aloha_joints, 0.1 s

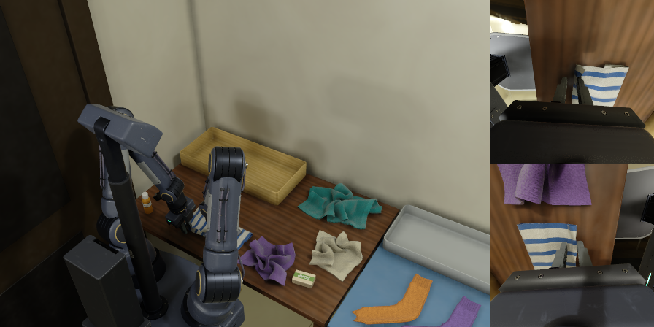R joints -45 42 -6 126 -46 25 -8, 324 -9 20, 17 0 -99, -99 0 -17, 20. L joints -14 26 -4 140 -69 21 -14, 317 164 19, 16 1 -99, 99 0 16, 20. Torso joints 493. Base. Camera -607 -828 1376, 62 47 -63, 57 -82 -5
[-0.250, 0.454, -0.069, 2.445, -1.207, 0.373, -0.247, 0.18, -0.782, 0.725, -0.105, 2.198, -0.798, 0.439, -0.137, 0.18, 0.493, 0.000, 0.000, 0.000]

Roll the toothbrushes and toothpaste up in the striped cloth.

[-0.225, 0.448, -0.041, 2.452, -1.145, 0.392, -0.306, 0.18, -0.755, 0.721, -0.069, 2.203, -0.766, 0.459, -0.164, 0.18, 0.493, 0.000, 0.000, 0.000]
